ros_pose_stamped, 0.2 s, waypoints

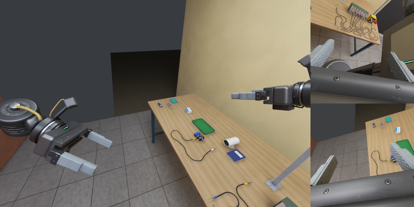R 514 -332 598, 82 39 -42, 39 -92 -9, 110. L 334 146 512, -14 -87 -48, -90 -9 43, 110. Base. Head 0 31. Camera 144 -1 787, 85 0 -52, 0 -100 0
right_pose: {position: {x: 0.5141, y: -0.3318, z: 0.5982}, orientation: {x: -0.831, y: -0.144, z: -0.517, w: 0.144}}
right_gripper: {position: 0.1100}
left_pose: {position: {x: 0.3342, y: 0.1463, z: 0.5124}, orientation: {x: 0.705, y: -0.493, z: 0.223, w: 0.459}}
left_gripper: {position: 0.1100}
base: {forward: 0.0000, left: 0.0000, turn_left: 0.000}
head: {pan: -0.001, tilt: 0.549}

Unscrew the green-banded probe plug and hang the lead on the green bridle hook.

right_pose: {position: {x: 0.5109, y: -0.3313, z: 0.5996}, orientation: {x: -0.831, y: -0.145, z: -0.518, w: 0.143}}
left_pose: {position: {x: 0.3309, y: 0.1467, z: 0.5132}, orientation: {x: 0.704, y: -0.493, z: 0.225, w: 0.458}}
base: {forward: 0.0169, left: -0.0001, turn_left: -0.007}
head: {pan: -0.004, tilt: 0.551}
